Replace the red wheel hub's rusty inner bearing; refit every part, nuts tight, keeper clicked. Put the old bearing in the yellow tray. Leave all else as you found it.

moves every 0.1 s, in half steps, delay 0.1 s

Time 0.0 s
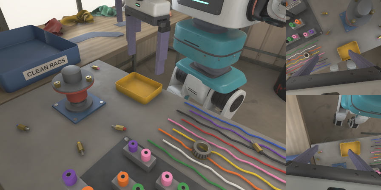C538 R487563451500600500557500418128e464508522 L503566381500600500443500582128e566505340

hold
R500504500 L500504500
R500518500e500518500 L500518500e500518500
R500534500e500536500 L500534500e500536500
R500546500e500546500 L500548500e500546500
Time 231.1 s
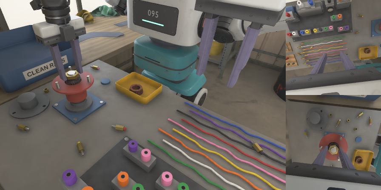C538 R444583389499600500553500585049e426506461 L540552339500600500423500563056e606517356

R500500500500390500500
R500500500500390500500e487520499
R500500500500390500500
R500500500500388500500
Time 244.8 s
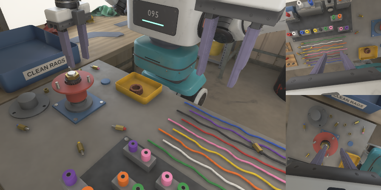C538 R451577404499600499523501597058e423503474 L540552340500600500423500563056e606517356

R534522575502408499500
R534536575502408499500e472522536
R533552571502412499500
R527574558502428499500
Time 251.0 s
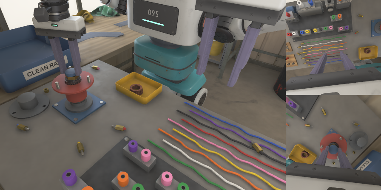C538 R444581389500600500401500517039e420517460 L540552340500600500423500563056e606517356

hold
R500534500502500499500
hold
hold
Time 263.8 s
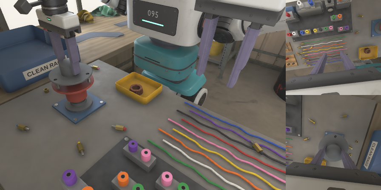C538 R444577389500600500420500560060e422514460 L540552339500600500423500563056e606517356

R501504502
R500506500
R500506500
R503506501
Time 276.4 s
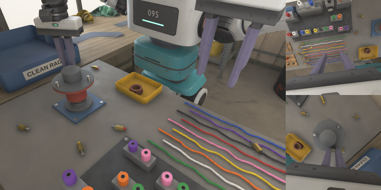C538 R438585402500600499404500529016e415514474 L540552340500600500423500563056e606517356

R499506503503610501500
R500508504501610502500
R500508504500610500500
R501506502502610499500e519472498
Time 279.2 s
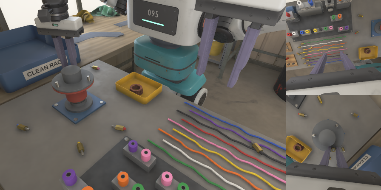C538 R438585402500600500402500483023e414516473 L540552339500600500423500563056e606517356

R500500500500390500500
R500500500500388500500
R500500500500388500500
R500502500502390499500e494514496
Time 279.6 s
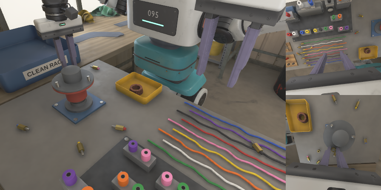C538 R438585402500600500447500415023e412521472 L540552340500600500423500563056e606517356

R500502500502390499500
R500500500500388500500
R500500500499388498500
R500500500500390500500e497514497
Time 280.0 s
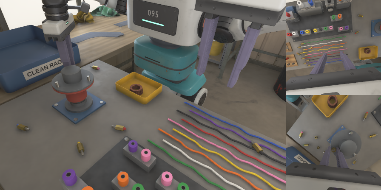C538 R438585402500600500528500404023e411525472 L540552340500600500423500563056e606517356

R500500500500390500500
R500500500500390500500
R500500500502400499500
R500500500502416499500e498508496
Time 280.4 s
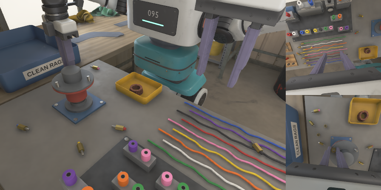C538 R438585402500600500587500451023e410528471 L540552340500600500423500563056e606517356

R500500500500450500500
hold
hold
R500500500501500502477
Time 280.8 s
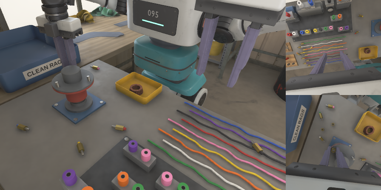C538 R438585402500600500593500464023e410528471 L540552340500600500423500563056e606517356

hold
hold
hold
hold
hold
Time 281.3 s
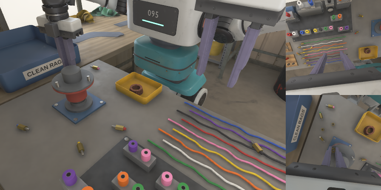C538 R438585402500600500593501464016e410528471 L540552339500600500423500563056e606517356

R500500500500536500500
R500500500500574500500
R498500501500596500500e504482505
R498500501500606500500
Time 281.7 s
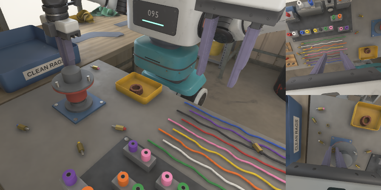C538 R438585402500600500568500426016e411526471 L540552339500600500423500563056e606517356

R498500501498610501500
R498500501498610501500
R498500501500612500500e506480504
R498500501501612502500
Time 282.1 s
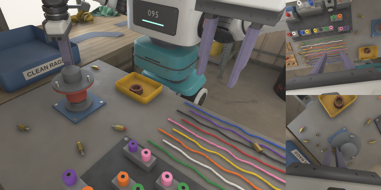C538 R438585402500600500480500402016e412523472 L540552339500600500423500563056e606517356

R498500501501610502500
R497500503500610500500
R497500503500612500500e509478505
R497500503501612502500
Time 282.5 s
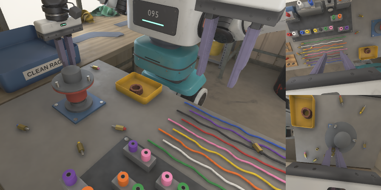C538 R438585402500600500414500449016e413519473 L540552339500600500423500563056e606517356

R499500503501612502500
R499500503501612502500
R500500504501610502500e512474503
R500500504500610500500
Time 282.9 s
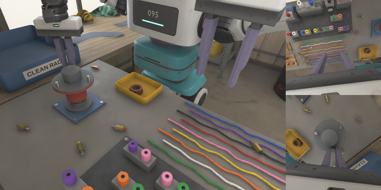C538 R438585402500600500402500519016e415515473 L540552339500600500423500563056e606517356

R500500504500612500500
R500500504501612502500e516474502
R502500504503610501500
R502500504502610499500
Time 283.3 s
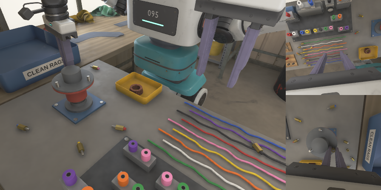C538 R438585402500600500458500591016e418510474 L540552339500600500423500563056e606517356

R502500504500610500500e520470500
R501500502501612502500
R501500502500612500500
R501500502500608500500
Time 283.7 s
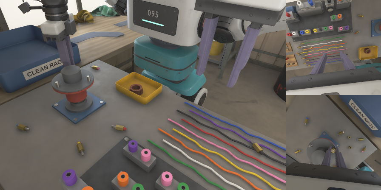C538 R438585402500600500530500596016e422504474 L540552340500600500423500563056e606517356

R501500502500600500500
R500500500500586500510
R500500500500550500507
hold
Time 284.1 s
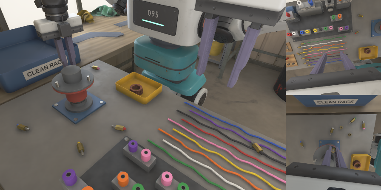C538 R438585402500600500578500562016e425500474 L540552340500600500423500563056e606517356

R500500500500502500500
hold
hold
R500500500500494500500
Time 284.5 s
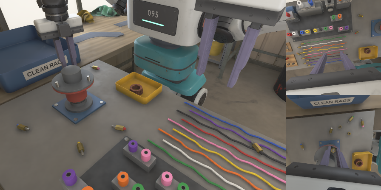C538 R438585402500600500579500561023e425500474 L540552340500600500423500563056e606517356

R500500500500464500500
R500500500502432499500e488512498
R500500500502408499500
R500500500500394500500
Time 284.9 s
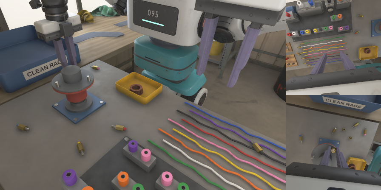C538 R438585402500600501544499590023e423502474 L540552340500600500423500563056e606517356

R500502500500390500500
R500500500500390500500
R499500498500390500500
R500500500500388500500e487522499
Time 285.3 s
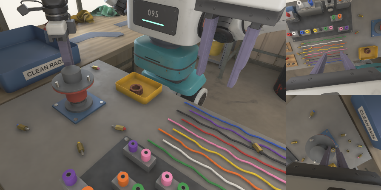C538 R438585402500600500463499593023e418509473 L540552339500600500423500563056e606517356

R500500500500388500500
R500500500499390498500
R500502500499390498500
R500500500500390500500e490518498
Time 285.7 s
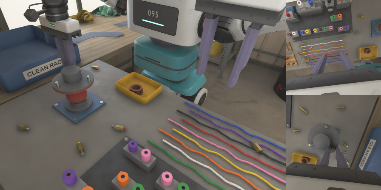C538 R438585402500600500403500525023e415514473 L540552340500600500423500563056e606517356

R500500500500388500500
R500500500500388500500
R500500500500390500500
R500500500502390499500e496514495
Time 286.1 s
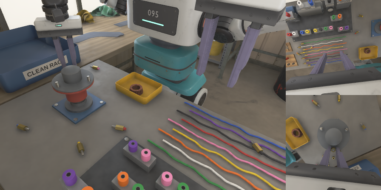C538 R438585402500600500416500445023e413519473 L540552340500600500423500563056e606517356

R500500500502388499500
R500500500500388500500
R500500500500390500500
R500500500500390500500e496514495
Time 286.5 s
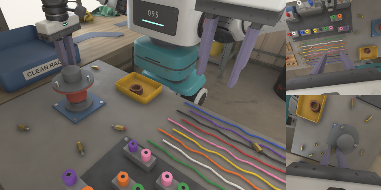C538 R438585402500600500475500403023e412523472 L540552340500600500423500563056e606517356

R500500500500390500500
R500500500500388500500
R500502500502388499500
R500500500502392499500e498512494
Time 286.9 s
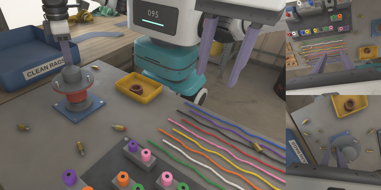C538 R438585402500600500555500417023e410527471 L540552340500600500423500563056e606517356

R500500500500400500500
R500500500500416500500
R500502500500450500500
hold
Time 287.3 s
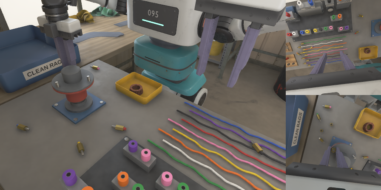C538 R438585402500600500592500462023e410529471 L540552339500600500423500563056e606517356

hold
R500500500500500500477
hold
hold
hold
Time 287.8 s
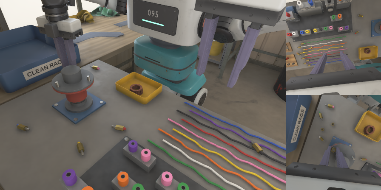C538 R438585402500600500593500463016e410529471 L540552339500600500423500563056e606517356

hold
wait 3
R498500501500536500500
R498500501500574500500e505482502
R498500501500594500500
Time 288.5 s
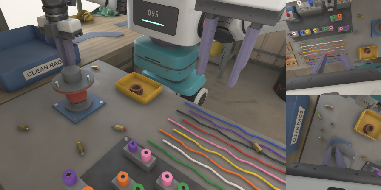C538 R438585402500600500585500447016e410527471 L540552339500600500423500563056e606517356

R498500501500606500500
R498500501501610502500
R498500501501612502500
R498500501500612500500e506480504
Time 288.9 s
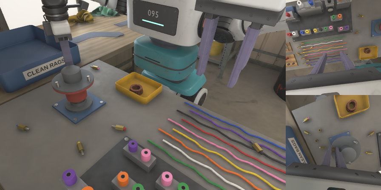C538 R438586402500600500522500403016e411525472 L540552339500600500423500563056e606517356

R498500501500612500500
R498500501500612500500
R498500501500612500500e508480503
R498500501501610502500
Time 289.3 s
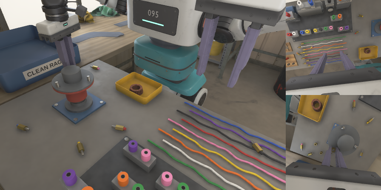C538 R438586402500600500434500425016e412521472 L540552339500600500423500563056e606517356

R498500501501610502500
R499500503501612502500
R499500503501612502500e511474504
R499500503501610502500
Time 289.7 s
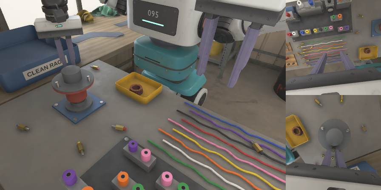C538 R438586402500600500401500489016e414516473 L540552339500600500423500563056e606517356

R499500503501610502500
R499500503501612502500e514474503
R499500503501612502500
R499500503501610502500
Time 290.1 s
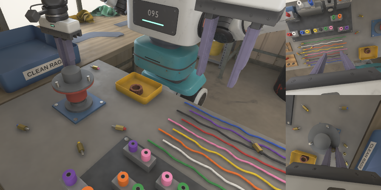C538 R438586402500600500432500574016e417511474 L540552339500600500423500563056e606517356

R499500503501610502500
R499500503501612502500e522470499
R499500503501612502500
R499500503501610502500
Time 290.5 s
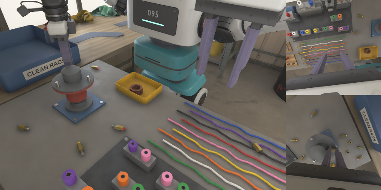C538 R438586402500600500499500600016e420506474 L540552339500600500423500563056e606517356

R499500503501608502500
R499500503503600501500e524470496
R499500503503584501510
R499500503501550502507
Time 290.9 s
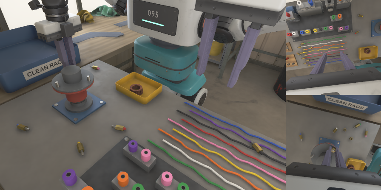C538 R438586402500600500569500572016e425500474 L540552339500600500423500563056e606517356

hold
R499500503502502499500
hold
hold
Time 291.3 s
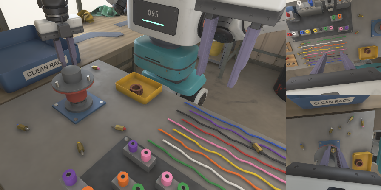C538 R438586402500600500579500561023e425500474 L540552340500600500423500563056e606517356

R501500497501494502500
R501500497501464502500
R500500500500430500500
R498500501499408498500
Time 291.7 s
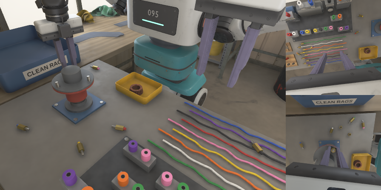C538 R438586402500600500560500580023e423502473 L540552339500600500423500563056e606517356

R500500500500396500500
R500500500500390500500
R500500500500388500500e485524500
R500500500500390500500
